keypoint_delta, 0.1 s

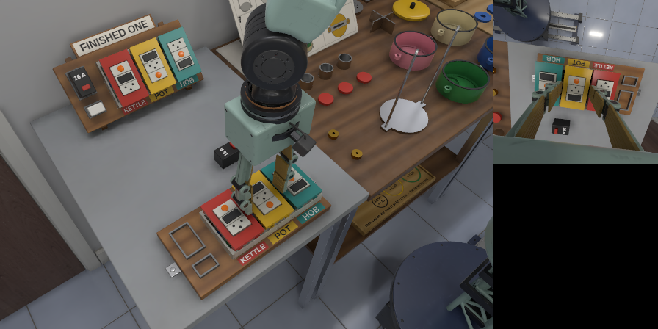R 41 662 444, 0 100 0, -80 0 -60, 75. Base. Camera 747, 1 79 61, 100 -1 0

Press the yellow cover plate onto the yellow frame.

R500496500 B500500500
